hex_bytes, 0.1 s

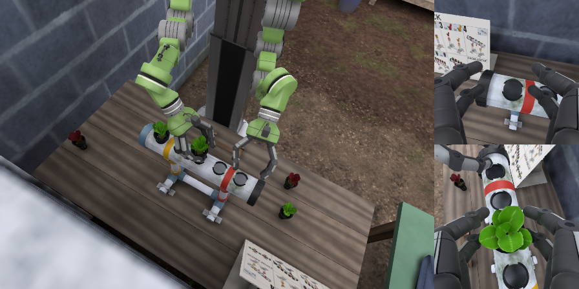R 9 679 358, 53 74 -41, -63 2 -78, 44, tips 19 -30 146, 18 30 146, -18 31 147, -18 -31 146. L 150 661 292, -25 62 -74, -95 0 33, 65, tips 18 41 146, 18 -41 146, -18 -40 146, -18 41 146. Base. Camera 1825, 7 87 49, 100 -8 0

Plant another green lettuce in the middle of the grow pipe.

7CA80483F800800800A4B8008008008008008008008008008008008008008008008008008007A8800800800800800800800800800800800800800800800
